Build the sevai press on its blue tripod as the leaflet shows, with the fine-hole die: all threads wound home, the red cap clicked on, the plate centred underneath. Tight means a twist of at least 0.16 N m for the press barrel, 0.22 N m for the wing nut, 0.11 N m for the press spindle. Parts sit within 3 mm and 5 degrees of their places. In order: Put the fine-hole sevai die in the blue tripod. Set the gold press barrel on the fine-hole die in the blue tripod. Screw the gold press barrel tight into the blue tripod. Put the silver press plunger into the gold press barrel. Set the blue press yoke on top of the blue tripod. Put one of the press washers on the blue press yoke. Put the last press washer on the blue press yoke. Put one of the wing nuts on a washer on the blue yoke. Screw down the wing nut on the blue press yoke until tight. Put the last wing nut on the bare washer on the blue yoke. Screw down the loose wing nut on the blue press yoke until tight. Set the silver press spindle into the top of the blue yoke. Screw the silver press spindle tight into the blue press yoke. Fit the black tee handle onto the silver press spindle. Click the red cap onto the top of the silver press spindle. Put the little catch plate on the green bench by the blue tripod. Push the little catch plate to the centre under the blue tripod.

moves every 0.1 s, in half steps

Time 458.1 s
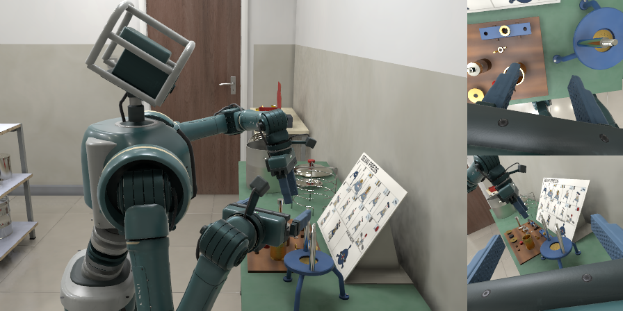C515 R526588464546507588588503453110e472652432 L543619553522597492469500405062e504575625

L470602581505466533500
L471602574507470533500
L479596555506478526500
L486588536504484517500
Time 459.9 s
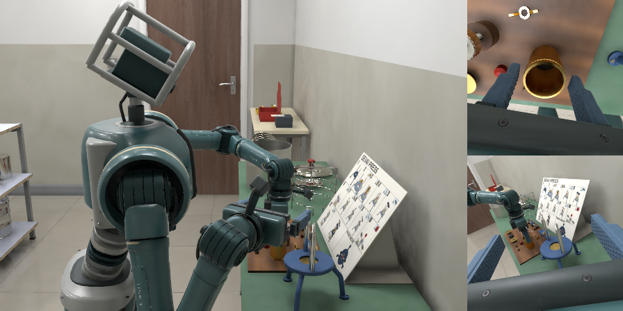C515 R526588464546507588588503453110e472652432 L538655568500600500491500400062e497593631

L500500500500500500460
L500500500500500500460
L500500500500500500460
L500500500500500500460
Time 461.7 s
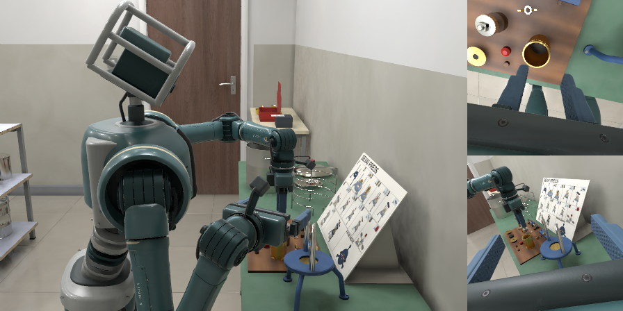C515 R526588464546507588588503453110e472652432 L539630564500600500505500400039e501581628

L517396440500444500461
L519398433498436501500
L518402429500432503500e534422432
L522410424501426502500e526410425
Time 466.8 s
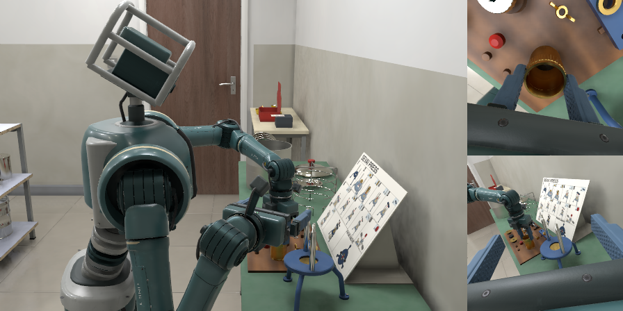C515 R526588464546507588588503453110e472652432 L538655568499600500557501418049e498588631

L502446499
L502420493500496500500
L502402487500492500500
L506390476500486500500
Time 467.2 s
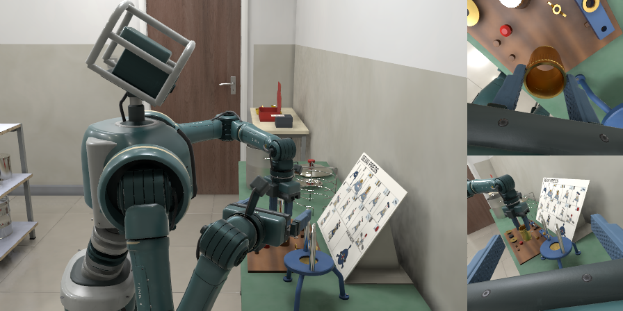C515 R526588464546507588588503453110e472652432 L538637566500600500560500420049e499581631

L510388462500480500500
L515390447500470500500
L518392435500464500500e535440446
L520394428500460500500e536436435
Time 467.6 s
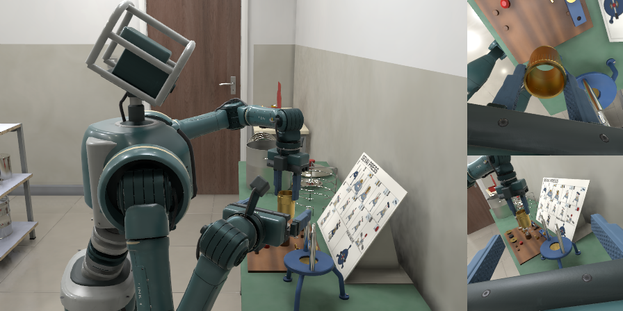C515 R526588464546507588588503453110e472652432 L541614555499600500577501436049e505570622

L520398422500456497500e533436427
L522406415500450497500
L526418404500446500500
L530440393500440500500
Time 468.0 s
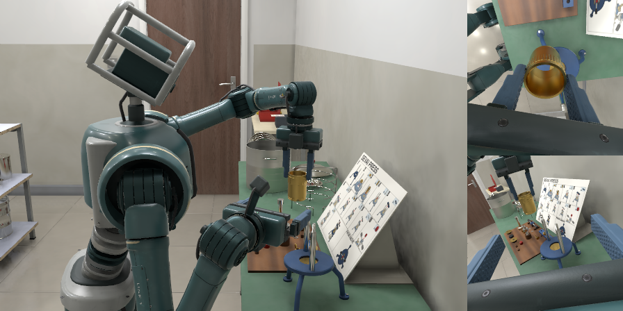C515 R526588464547507588588503453110e471652432 L547596536499600500595501469049e512557604

L529470389499438498500e519460389
L526516404499446498500e510474410
L521556429499458498500
L515582459499472498500
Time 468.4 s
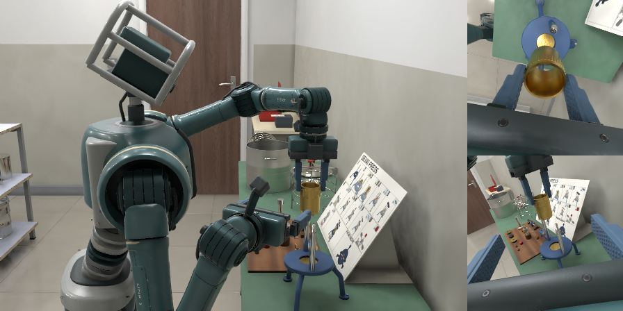C515 R526588464547507588588503453110e472652432 L551601517500600500600500504049e515552584

L507592478499486498500
L503594492500494500500
L500588497
L500568500
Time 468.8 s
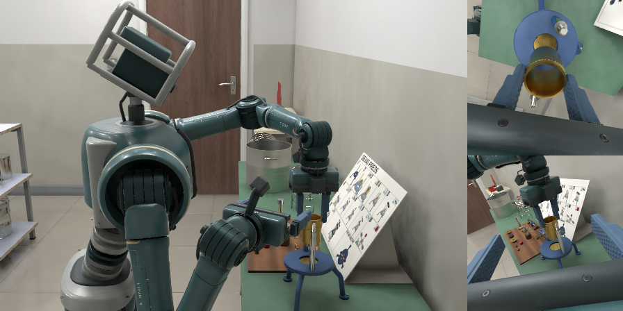C515 R526588464546507588588503453110e472652432 L552620515500600500600500509049e518561583

L500546500
L500522500
hold
hold
L498498501
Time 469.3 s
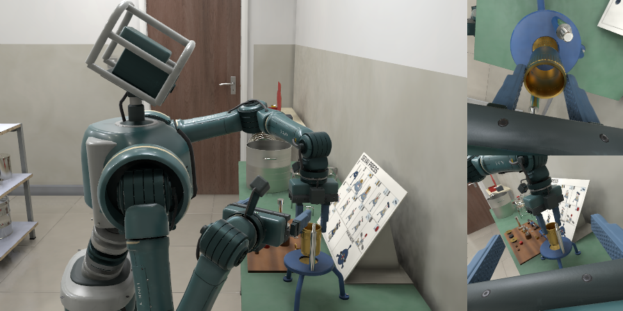C515 R526588464546507588588503453110e472652432 L552624515500600500600500509049e519564583

hold
L500502503
L500506503
L500508503
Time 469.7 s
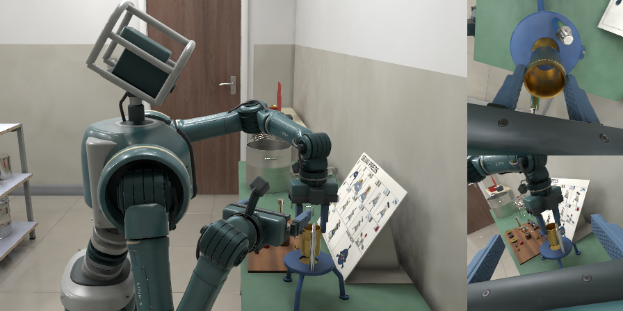C515 R526588464546507588588503453110e472652432 L552625516500600500600500509049e519565583

L498508504
L500508506
L500508506
L501508504
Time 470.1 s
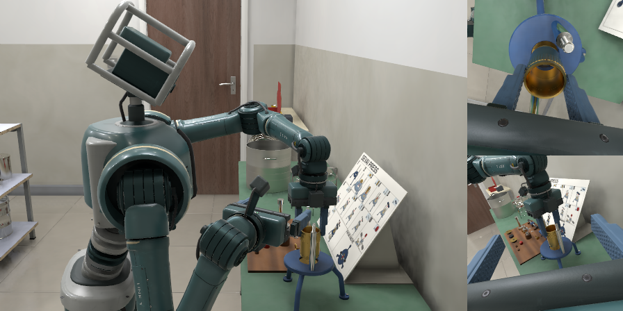C515 R526588464546507588588503453110e472652432 L552627517500600500600500509049e519566584

L500508503
L498508504
L498508504
L498508501
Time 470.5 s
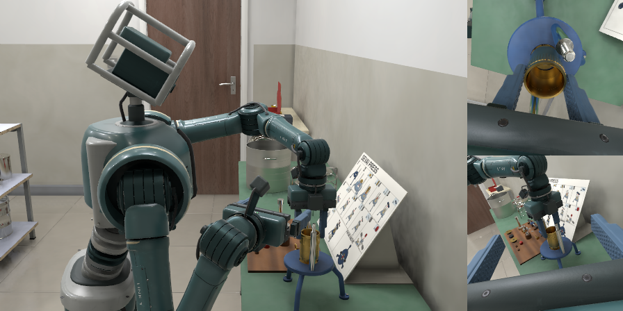C515 R526588464546507588588503453110e472652432 L552629518500600500600500509049e519567585

L500508500
L500508500
L498508501
L500498500
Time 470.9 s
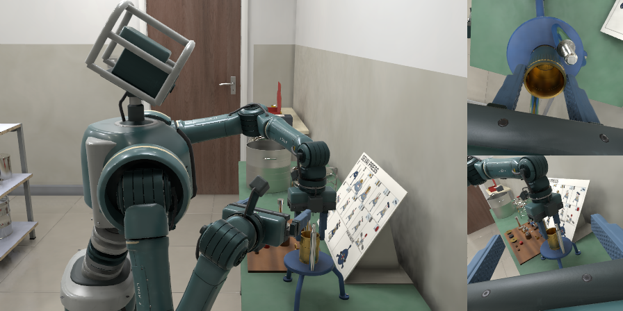C515 R526588464546507588588502453110e471651432 L552631517500600500600500509049e519567585

hold
hold
hold
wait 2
L498498501500546500500
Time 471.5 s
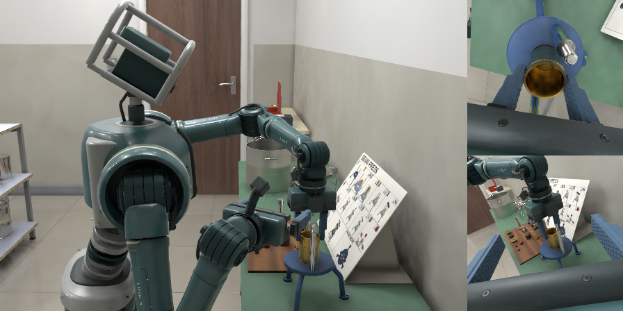C515 R526588464546507588588503453110e472652432 L552631517500600500600500506049e519567585

L498498501500592500500
L498498501500612500500
L498498501500614500500
L498498501500614500500
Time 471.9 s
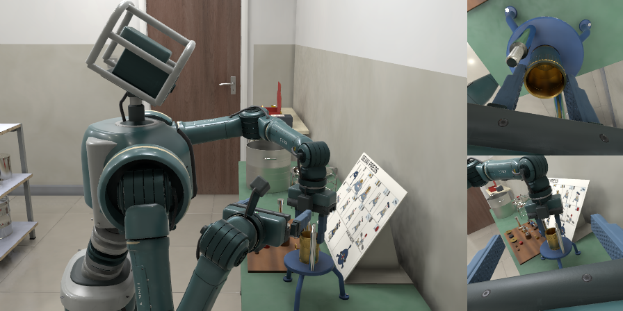C515 R527588464546507588588503453110e472652432 L552631517500600500573500432049e520569585

L498498501500614500500
L498498501500614500500
L498498501500614500500
L498498501500614500500
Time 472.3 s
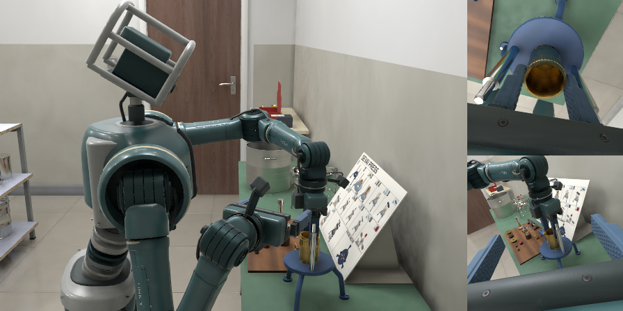C515 R527588464546507588588503453110e472652432 L552631517500600500500500400049e520571585

L498498501500614500500
L500498503500614500500
L500498503500614500500
L500498503500614500500
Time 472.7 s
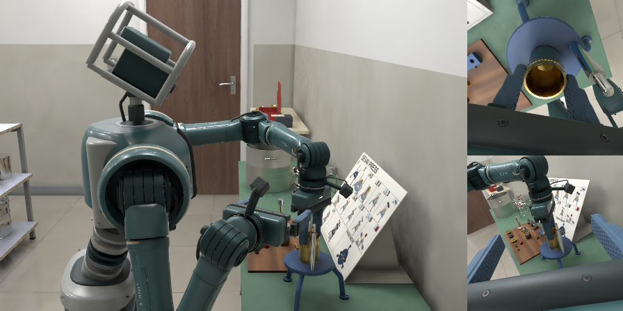C515 R526588464546507588588503453110e471652432 L552631517500600500426500433049e520573585

L500498503500614500500
L500498503500614500500
L500498503500614500500
L500498503500614500500
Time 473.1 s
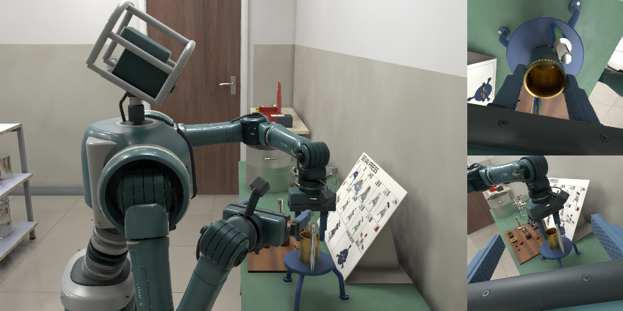C515 R526588464546507588588503453110e471652432 L552631517500600500400500509049e520575586

L500498503500614500500
L500498503500614500500
L500498503500614500500
L500498503500612500500
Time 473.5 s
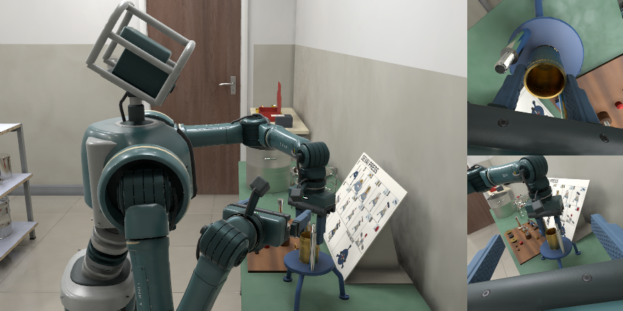C515 R526588464546507588588503453110e472652432 L552631517500600500439500579049e520576586

L500498503500612500500
L500498503500614500500
L500498503500614500500
L500498503500614500500
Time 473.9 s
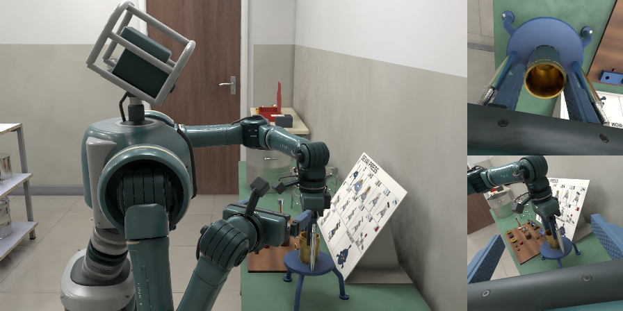C515 R526588464546507588588503453110e472652432 L552631517500600500516500599049e520577586

L500498503500614500500
L500498503500614500500
L500498503500606500500
L500498503500568500500
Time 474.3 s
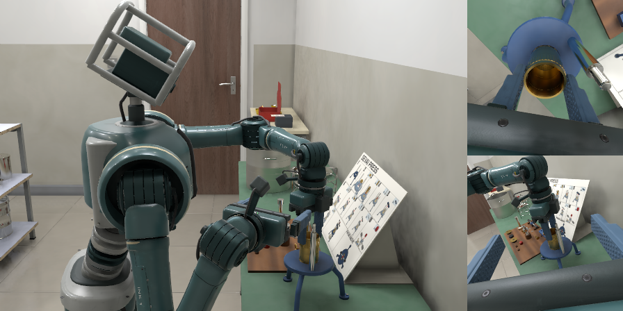C515 R526588464546507588588503453110e472652432 L552631517500600500581500559049e520577586

L500498503500526500500
hold
hold
L500498500500500500500
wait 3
L500500500500500500514
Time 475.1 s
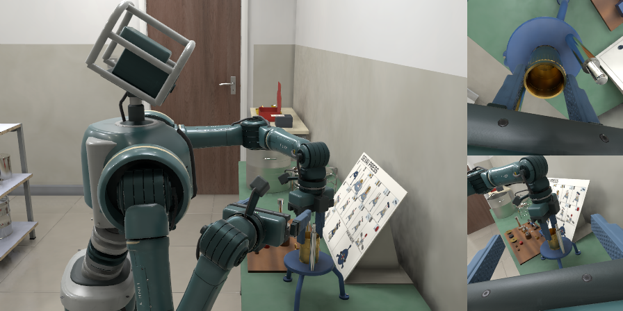C515 R526588464546507588588503453110e472652432 L552631517500600500583500555049e520578586

L500500500500500500505
hold
hold
L498500501500496500500
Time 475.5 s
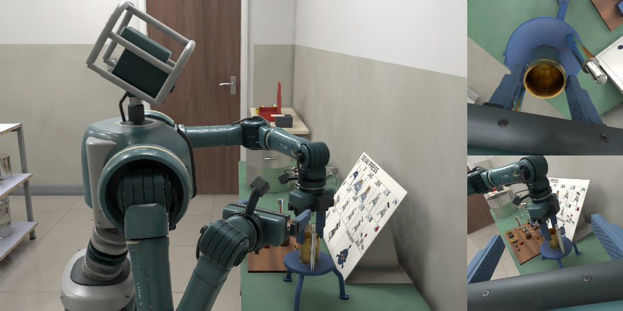C515 R526588464546507588588503453110e471652432 L552631517500600500583500555054e520578586

L498492501500462500500
L501482502500418500500
L500478500500392500500
L500480500500386500500
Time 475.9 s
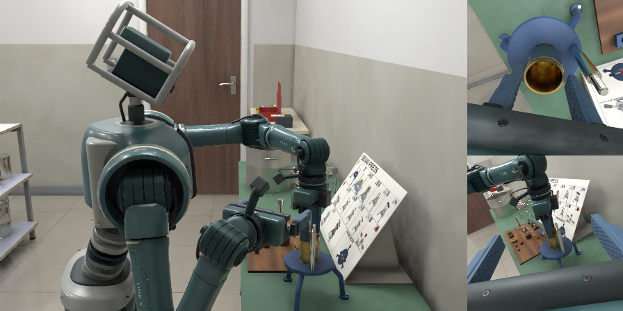C515 R526588464546507588588503453110e471652432 L552628517501600500548500588054e520576586

L500488500500386500500
L498494501501386502500
L498498501500386500500
L500500500500384500500
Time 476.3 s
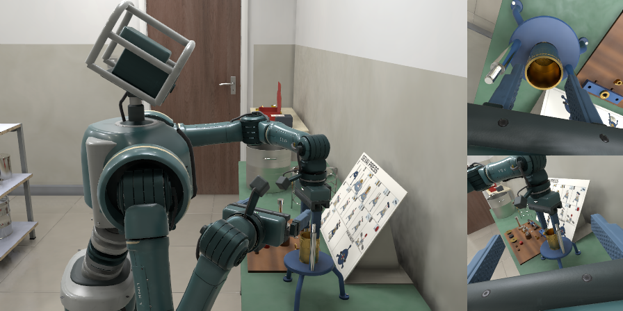C515 R526588464546507588588503453110e471652432 L552626518500600500467500594054e520574586

L500500500500384500500
L500500500500386500500
L500500500500386500500
L500500500500386500500
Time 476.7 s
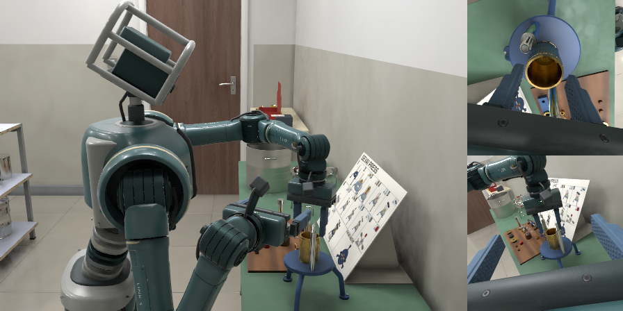C515 R526588464546507588588503453110e471652432 L552626518500600500408500539054e520573586

L500500500500386500500
L500500500499386498500
L500500500499384498500
L500500500500384500500
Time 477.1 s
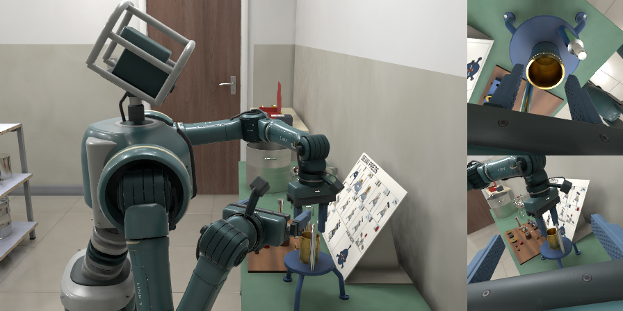C515 R526588464546507588588503453110e472652432 L552626518500600500409500458054e520572586

L500500500500386500500
L500500500500386500500e499486498
L500500500500386500500
L502500499500386500500
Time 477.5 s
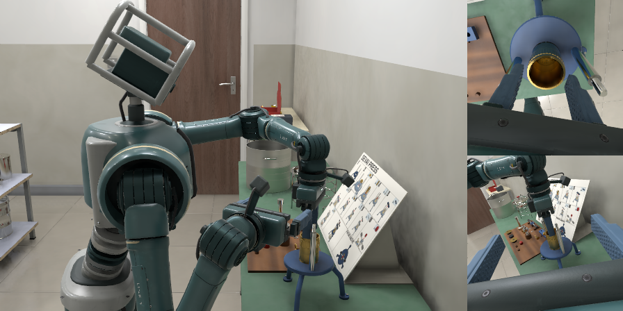C515 R526588464546507588588502453110e471651432 L552626518500600500470500404054e520570586

L500500500500386500500
L500500500500384500500
L500504500500384500500
L500510500500386500500
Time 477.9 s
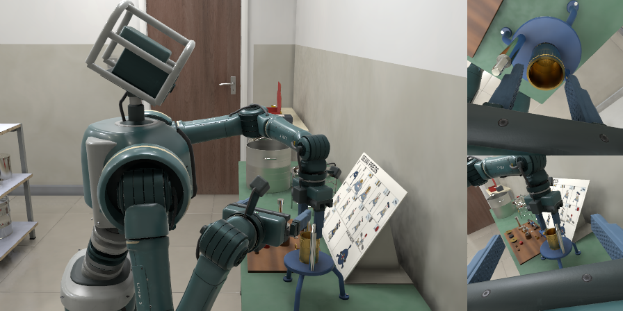C515 R526588464546507588588503453110e471651432 L552627518500600500551500414054e519568585

L500514500500386500500
L500514500500386500500
L500514500500386500500
L500514500500388500460
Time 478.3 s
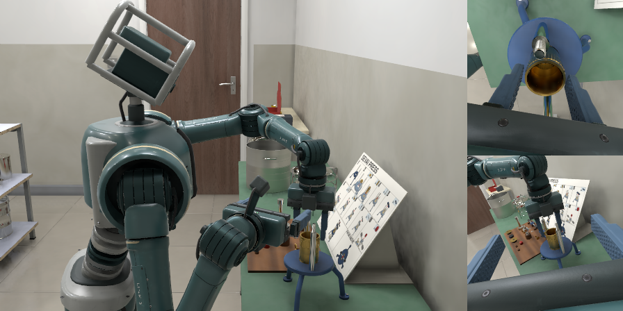C515 R526588464546507588588503453110e471651432 L552630518500600500598500480054e519567585

L500510500500422500460
L500504500500466500460
L500502500500494500490
L500502500500500500490
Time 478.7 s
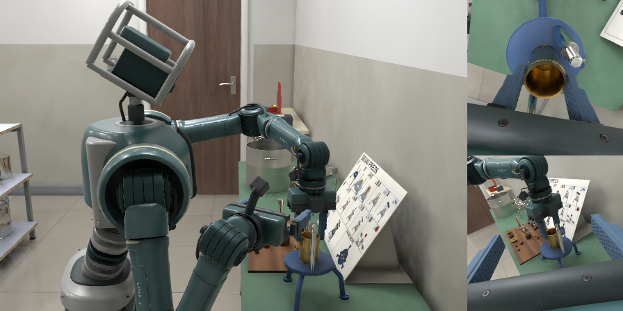C515 R526588464546507588588503453110e471651432 L552631517500600500599500515049e519567585

L500502500500500500490
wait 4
L500502500500544500500
L500502500500588500500
L500502500500608500500
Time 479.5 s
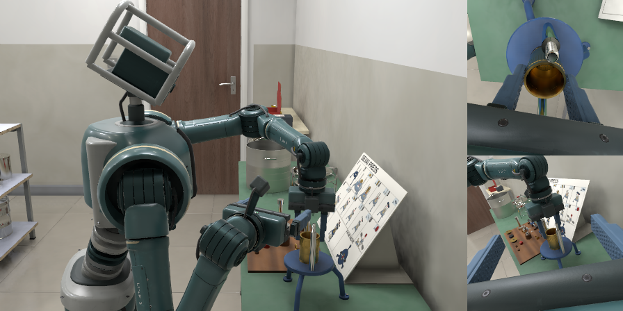C515 R526588464546507588588503453110e471651432 L552631517500600500597500476049e519568585

L500502500500608500500
L500502500500606500500
L498502501500606500500
L498502501500608500500
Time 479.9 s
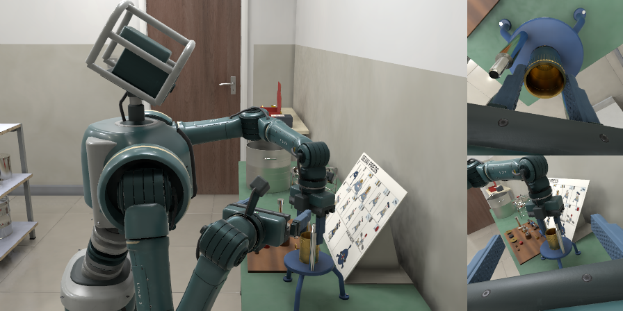C515 R526588464546507588588503453110e471651432 L552631517500600500552500414049e520570585

L498502501500608500500
L498502501500608500500
L498502501500608500500
L498502501500606500500
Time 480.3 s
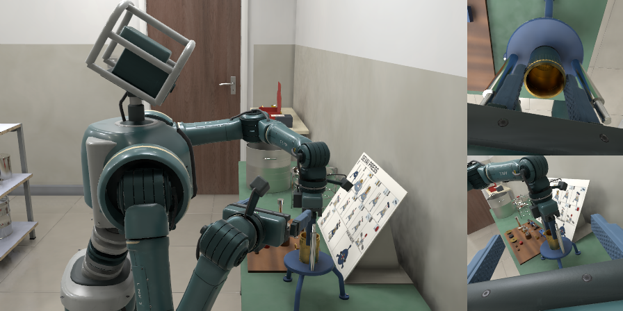C515 R526588464546507588588503453110e471651432 L552631517500600500476500403049e520572586

L497502503500606500500
L497502503500608500500
L497502503500608500500
L498502504501606502500
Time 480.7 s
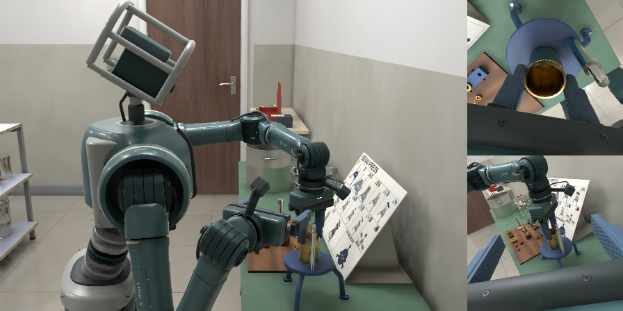C515 R526588464546507588588503453110e471651432 L552631517500600499415500448049e520574586

L498502504501606502500
L498502504500608500500
L498502504502608499500
L498502504502606499500
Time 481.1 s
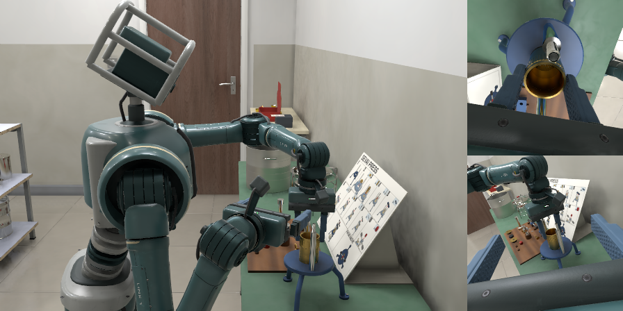C515 R526588464546507588588503453110e471651432 L552631517500600499403500523049e520575586

L500502503502606499500
L500502503502608499500
L500502503502608499500
L500502503502606499500
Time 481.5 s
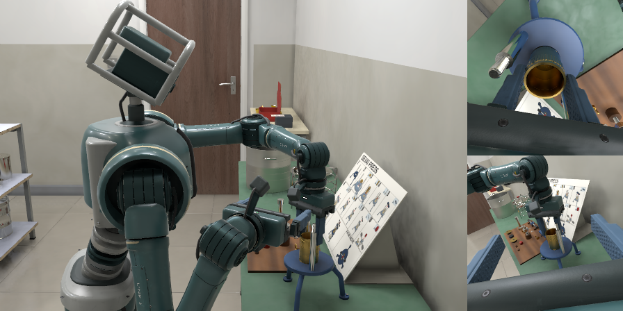C515 R526588464546507588588503453110e471651432 L552631517500600500447500585049e520576586

L500502503500606500500
L500502503500608500500
L500502503500608500500
L501502502500606500500
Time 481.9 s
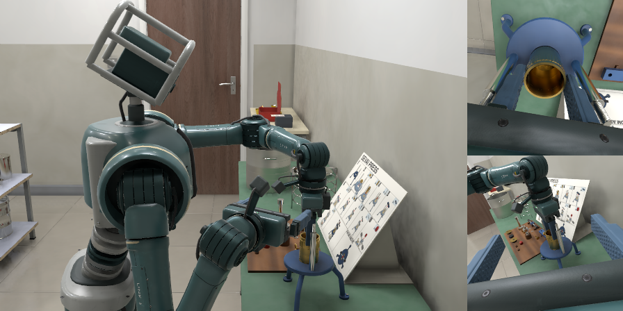C515 R526588464546507588588503453110e471651432 L552631517500600500522500598049e520577586

L501502502500606500500
L501502502500608500500
L501502502500600500500
L501502502500564500500
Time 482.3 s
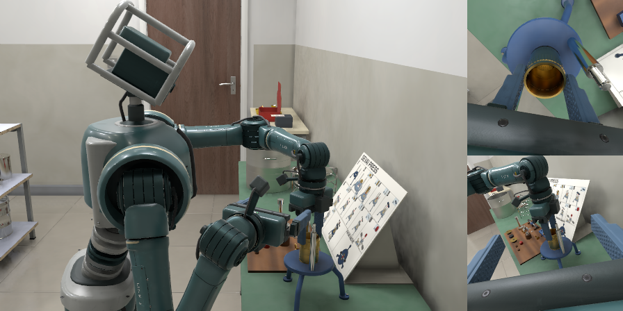C515 R526588464546507588588503453110e471651432 L552631517500600500581500559049e520577586

hold
L500502500500504500500
hold
L500502500500500500514
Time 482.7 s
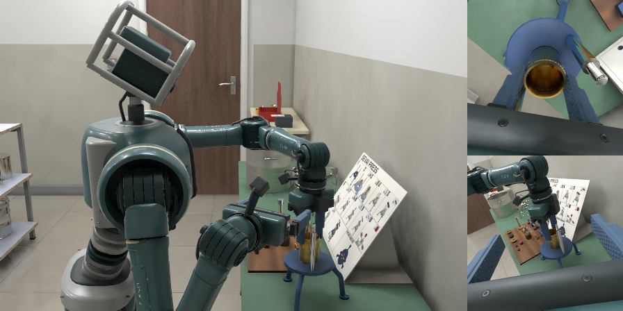C515 R526588464546507588588503453110e471651432 L552631517500600500584500555049e520577586

L500502500500500500505
L500500500
hold
L500498500500492500500
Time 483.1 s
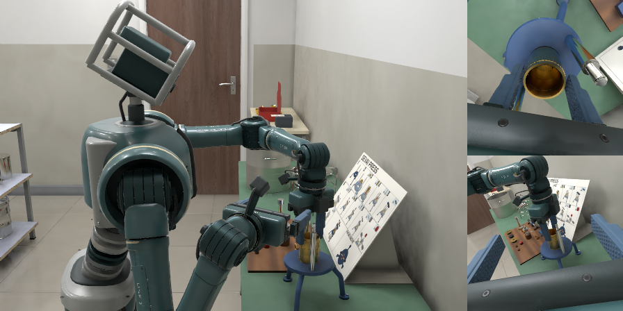C515 R526588464546507588588503453110e471651432 L552631517500600500583500555054e520578586

L500490500500450500500
L500482500500406500500
L500478500500382500500
L500480500500378500500
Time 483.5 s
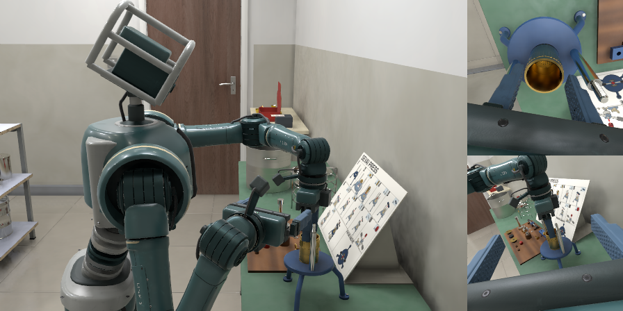C515 R526588464546507588588503453110e471651432 L552628517500600500531500595053e520576586

L500488500500378500500e497480503
L497496503500378500500e498484501
L500498500500378500500
L502500499500378500500
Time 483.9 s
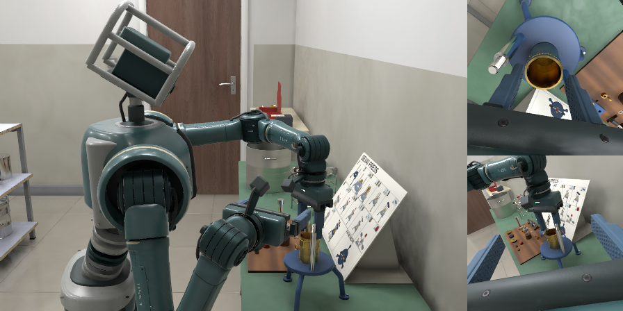C515 R526588464546507588588503453110e472652432 L552627518500600500446500584054e520573586

L500500500500378500500
L500500500500378500500
L500500500500378500500
L500500500500378500500
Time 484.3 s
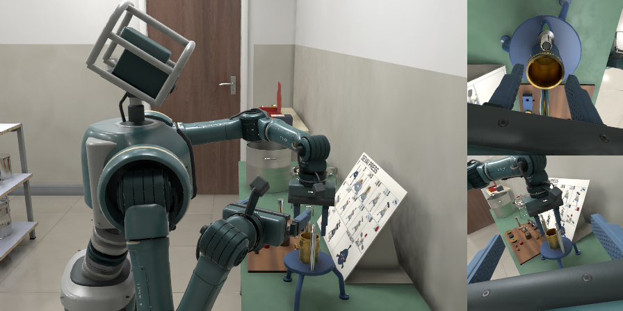C515 R526588464546507588588503453110e472652432 L552627518500600500401500511054e520571586

L500500500500378500500
L500500500500378500500
L500500500500378500500
L500500500500378500500
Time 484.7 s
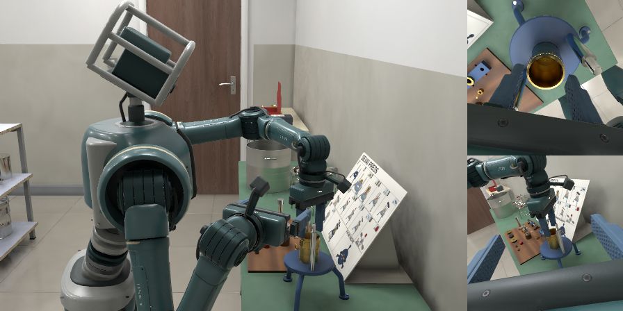C515 R526588464546507588588503453110e472652432 L552627518500600500429500430054e520570586

L500500500500378500500
L500500500500378500500
L499500498500378500500
L499500498500378500500
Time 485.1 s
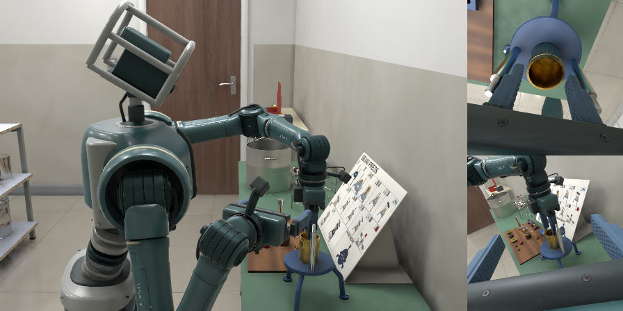C515 R526588464546507588588503453110e472652432 L552627517500600500510500400054e519568586

L500504500500378500500e497482497
L500510500500376500500
L500516500500376500500
L500516500500378500500
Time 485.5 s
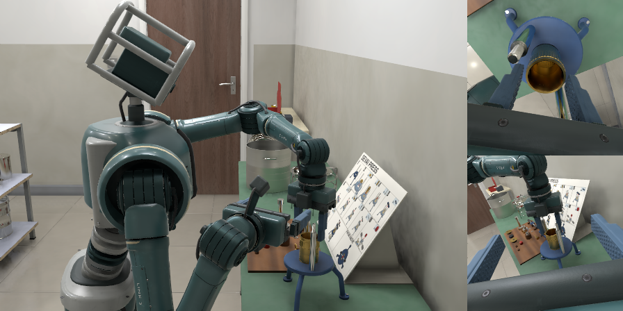C515 R526588464546507588588503453110e471652432 L552629517500600500584500445054e519565585

L501514502500378500500
L500512500500386500460
L500508500500428500460
L500502500500472500460
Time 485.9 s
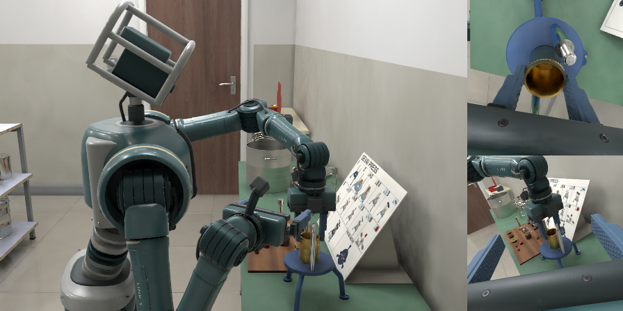C515 R526588464546507588588503453110e471652432 L552631517501600500600499507048e519564584

L500502500500496500490
L500502500500500500490
L500502500500500500490
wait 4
L500502500500546500500
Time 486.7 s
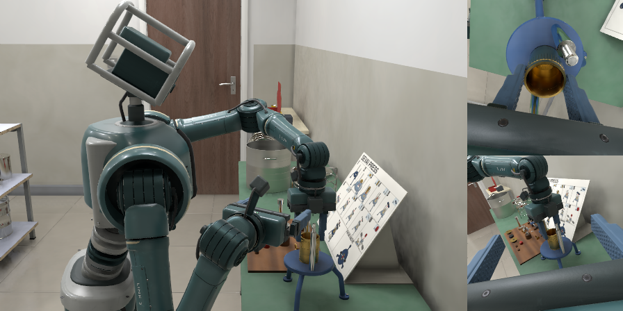C515 R526588464546507588588503453110e471652432 L552631517501600500600499508048e519564584

L500502500500590500500
L498502501500610500500
L498502501500610500500
L498502501500612500500
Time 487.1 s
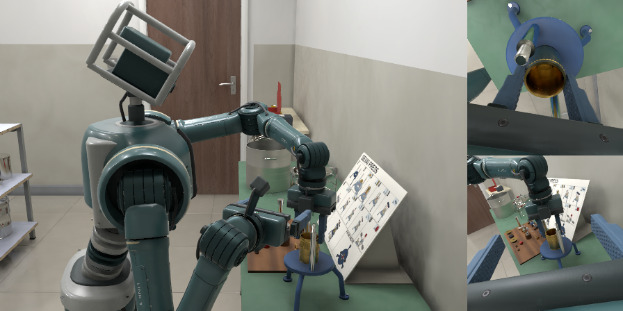C515 R526588464546507588588503453110e472652432 L552631517501600500581500442048e519566585

L498502501500612500500
L498502501500610500500
L498502501500610500500
L498502501500612500500
